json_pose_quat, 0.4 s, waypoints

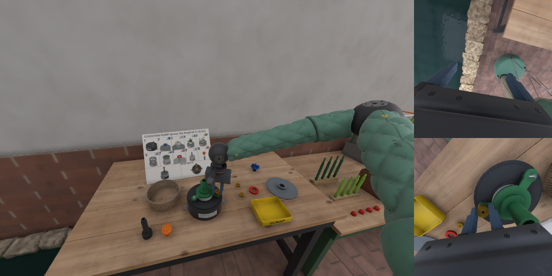R 631 -175 116, 0 0 -100, 41 91 0, 25. L 387 578 342, 0 0 -100, 0 -100 0, 110. Base. Camera 149 -17 641, 88 -19 -44, -21 -98 0
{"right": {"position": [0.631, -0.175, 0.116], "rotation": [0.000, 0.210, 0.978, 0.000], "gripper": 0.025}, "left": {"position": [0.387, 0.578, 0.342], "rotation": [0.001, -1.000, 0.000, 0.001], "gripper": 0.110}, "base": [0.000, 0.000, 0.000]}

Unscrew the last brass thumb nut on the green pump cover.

{"right": {"position": [0.631, -0.174, 0.119], "rotation": [0.000, -0.225, 0.974, -0.001], "gripper": 0.000}, "left": {"rotation": [0.001, -1.000, 0.000, 0.000]}, "base": [0.000, 0.000, -0.001]}
